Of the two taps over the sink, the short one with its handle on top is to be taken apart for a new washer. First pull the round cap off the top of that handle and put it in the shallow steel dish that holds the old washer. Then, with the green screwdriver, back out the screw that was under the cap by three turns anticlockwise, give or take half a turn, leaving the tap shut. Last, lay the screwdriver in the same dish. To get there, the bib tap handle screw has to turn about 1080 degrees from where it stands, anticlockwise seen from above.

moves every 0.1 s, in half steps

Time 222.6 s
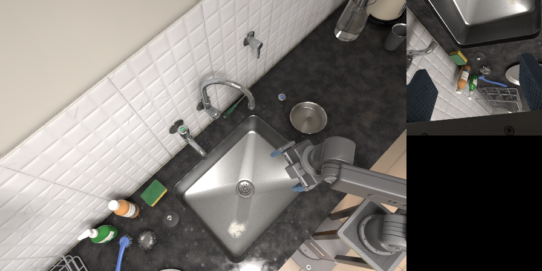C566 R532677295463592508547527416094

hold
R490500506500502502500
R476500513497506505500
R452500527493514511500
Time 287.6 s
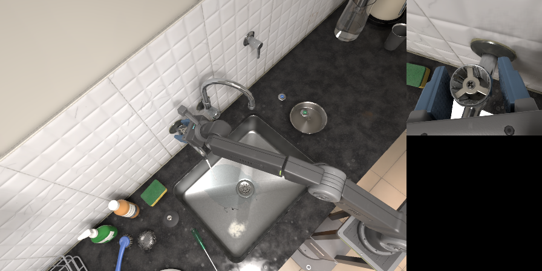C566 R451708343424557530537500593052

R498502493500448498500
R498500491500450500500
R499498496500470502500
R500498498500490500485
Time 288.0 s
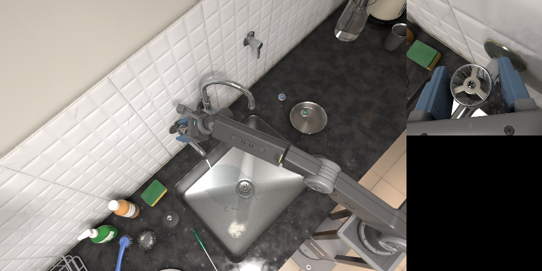C566 R451708341418557506507500600052

R500500498
R500502500500500500500
hold
hold
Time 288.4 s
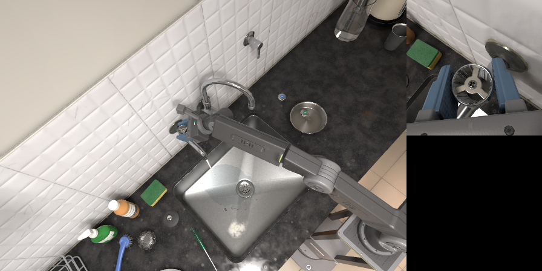C566 R451708341418557506507500600040

hold
R500500502500510500500
R501502504500530500500
R502502507500544500500
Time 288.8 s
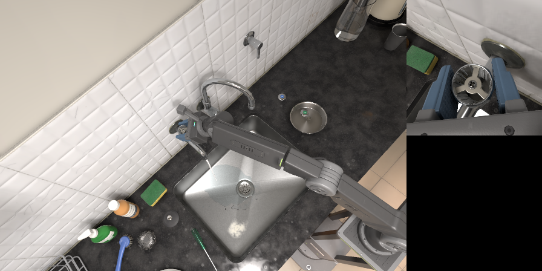C566 R451708342420557517520500598040

R502502507500548500500
R502502507500544500500
R502502507500542500500
R503502505500540500500
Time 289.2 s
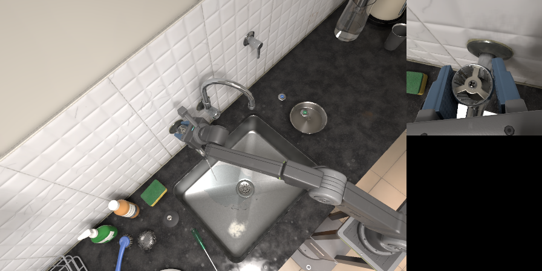C566 R451708343429557541550500587040

R503502505500542500500
R503502505498548500500
R503502505498552500500
R503502505500552500500
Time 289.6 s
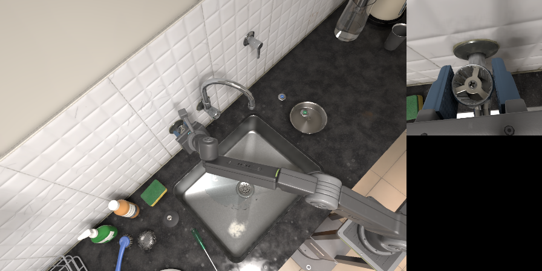C566 R452708343447557562576500565040

R503500505500552500500
R503500505500554500500
R503500503500544500500
R502500500500524500500
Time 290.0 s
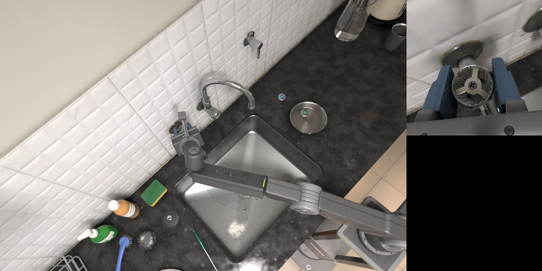C566 R452708344469557576593500538041

hold
hold
hold
R500500498500500500514
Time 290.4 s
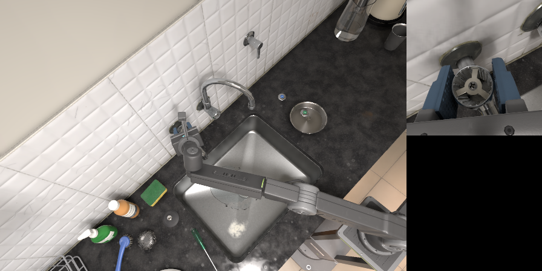C566 R452708344470557576593500537040

hold
hold
hold
hold
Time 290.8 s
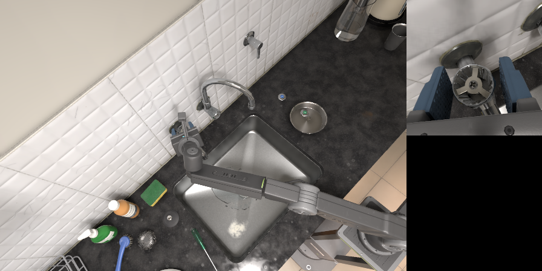C566 R452708344470557576593500537054

hold
hold
hold
R504494491
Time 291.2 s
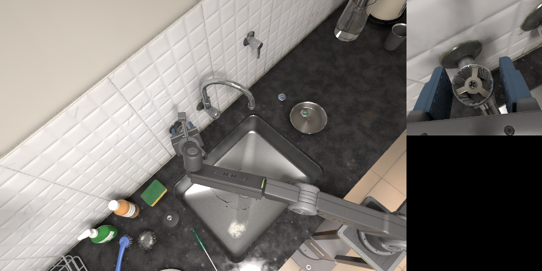C566 R453708344470557576593500537054

R508482477
R519462455498502500500
R533448440493502496500
R551440432484502490500
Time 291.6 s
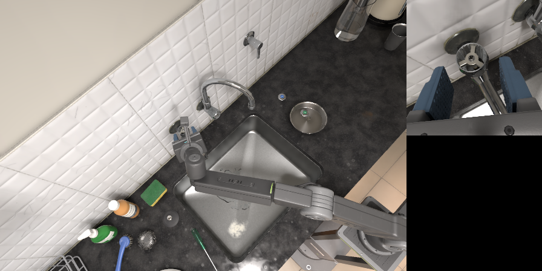C566 R458699334472560575593499536054

R564442433473504483490
R562458424462498478500
R550484411456492477500
R526520401458490479500
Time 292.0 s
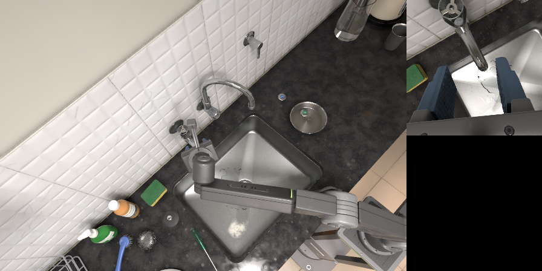C566 R468692320479578559592496538047

R504548398463492485500
R490570405470496487500
R484580414478498490500
R481586419483500492500
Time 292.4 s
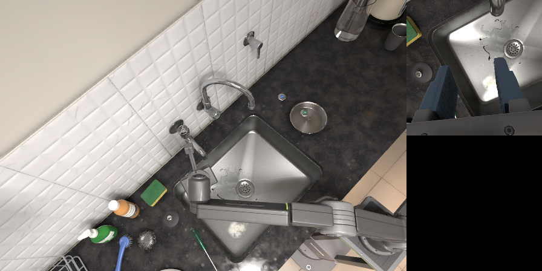C566 R467707298486591538590496542044

R480586421487500495500
R482586423487500495500
R483584424487500495500
R484582422487500495500
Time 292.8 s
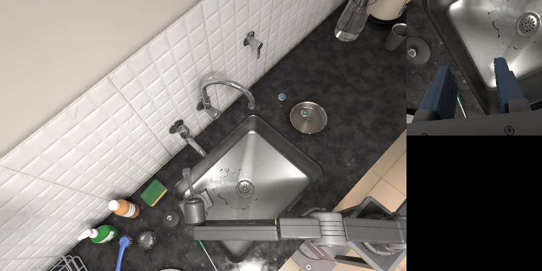C566 R463725282490595530590496543044

R485582418487496495500
R485580416485494494500
R486576414483492494500
R487576417483490494500
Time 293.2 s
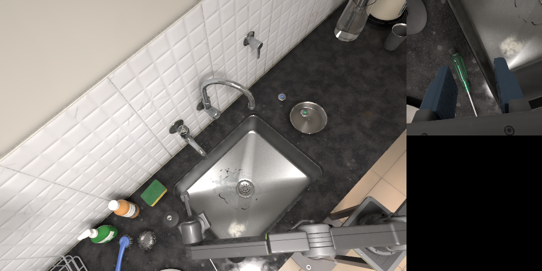C566 R460741264493598519588497547044

R488576423483488496500
R490570440486490497500
R493560459490492498500
R497544479494494499500
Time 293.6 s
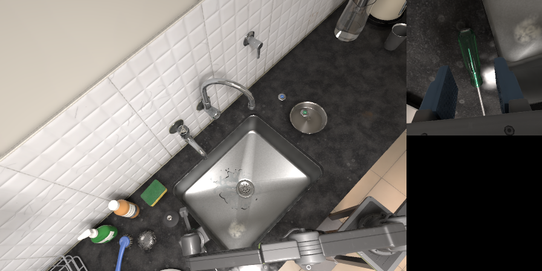C566 R459756253495599510585499553044

R498528493
R498514500
hold
hold
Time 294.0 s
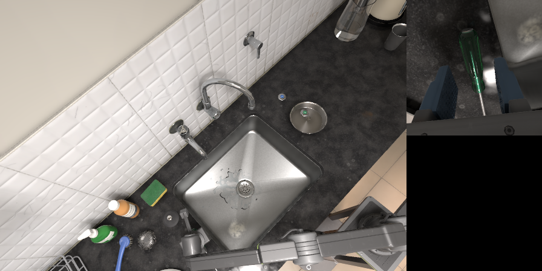C566 R458758252494599509584500554044

hold
R499504504500500500494
R497512505
R497520505500502500500
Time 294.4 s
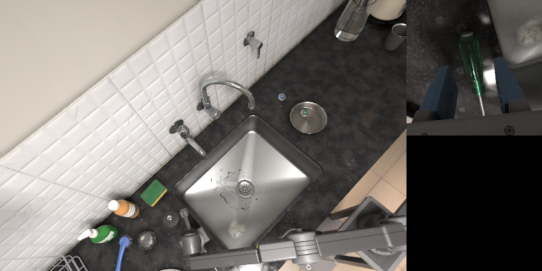C566 R458759253494599509584500554044

R497524505
R497524505
R497518503
R498512501
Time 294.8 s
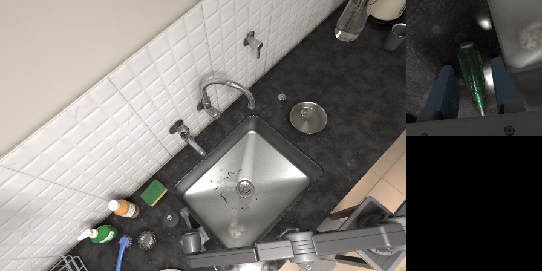C566 R457764254494599509585500553038

R500508500500500500462
R500504500
hold
hold
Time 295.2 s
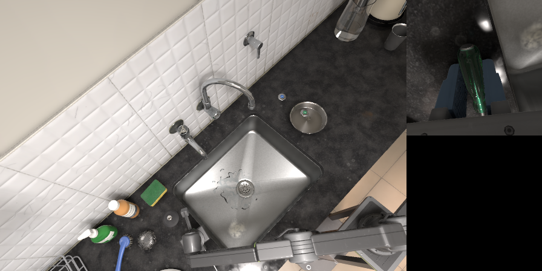C566 R457765254494599509585500553021

hold
hold
R502484499
R506466499498498501500
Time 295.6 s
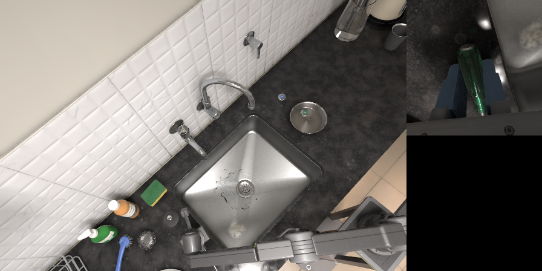C566 R458763254494599509585500553021

R511444507489488510500
R514432520481480520500
R504428536476472529500
R491432547478470538500
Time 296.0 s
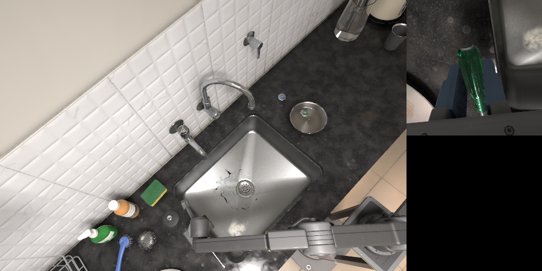C566 R459749259478597494574521564021

R478432556485472544500
R474428564492476550500
R474426572502480552500
R475424578512486554500
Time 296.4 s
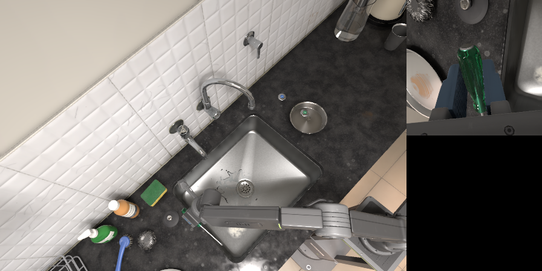C566 R454734273447583484550546574021

R478424583518494552500
R483426588525500549500
R488430590532508547500
R493438587533514543500
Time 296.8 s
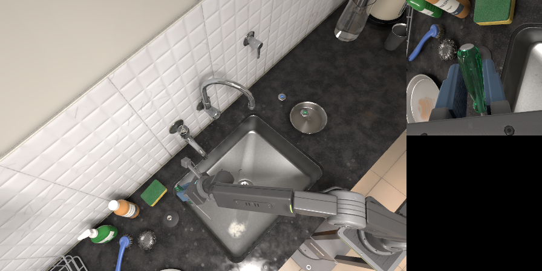C566 R451719291421561500535545582021

R497450571531516534500
R499460553526516527500
R498466541523514522500
R497470536520514519500
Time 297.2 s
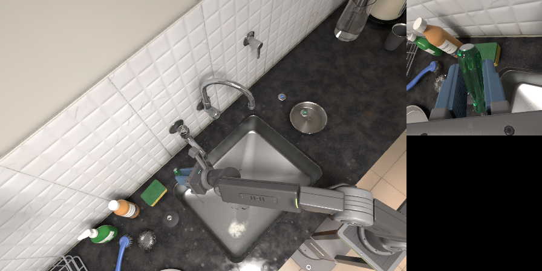C566 R450711302412543519536537586021

R497468530520514519500
R495464528521514522500
R493450529526518527500
R492438535530522530500
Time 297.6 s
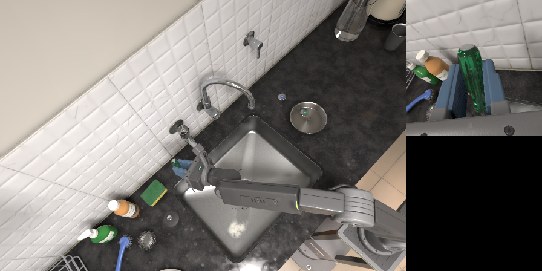C566 R449704308409526533540530587021

R491424539534526531500
R492414543536530531500
R496406549535536527500
R505406555532540522500
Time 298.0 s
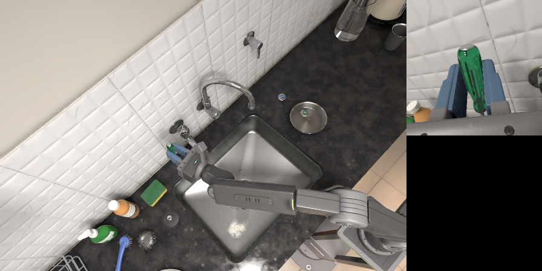C566 R448684318419493558556517581021

R512408561529546515500
R519412564525550508500
R525420568516554500500
R527430566508554494500
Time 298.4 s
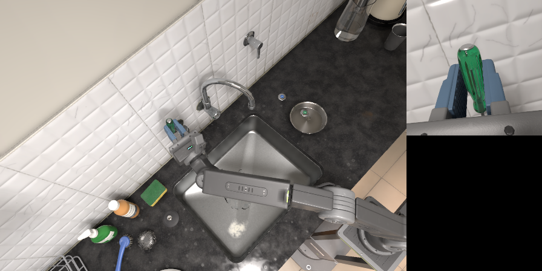C566 R452666332445480581582509557021

R521448557499546487500
R515466547494536484500
R506486536494524484500
R496502526495514488500
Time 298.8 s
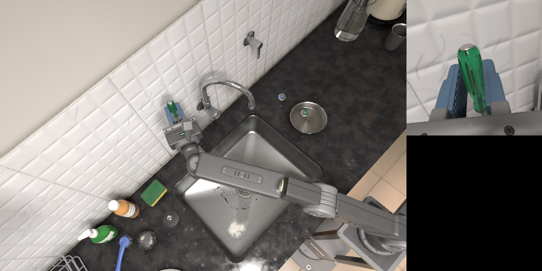C566 R455660341464488593593502536021

R492510515498506493500
R492510508499502498500
R495506503
R498502501
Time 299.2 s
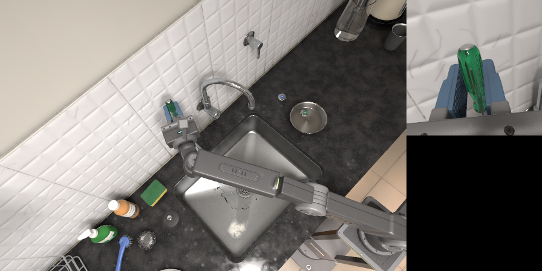C566 R453662343466490593594500535021

hold
hold
hold
R500514498500504498500
